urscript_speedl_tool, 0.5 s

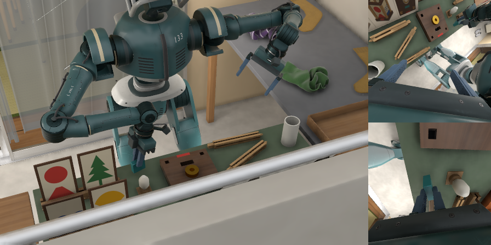R -165 1305 1271, -20 97 -13, 56 0 -83, 17. L 245 1089 1449, -49 86 -13, -82 -40 41, 110. Base. Camera 1378, 0 66 75, 100 0 0

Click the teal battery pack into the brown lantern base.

speedl(in_tool([0.157, 0.083, -0.094, 0.08, 0.08, 0.23]), a=5) # right
rq_move(254) # right
speedl(in_tool([0.000, 0.001, -0.001, 0.00, 0.00, 0.00]), a=5) # left
rq_move(0) # left
set_base([0.000, 0.000, 0.000])
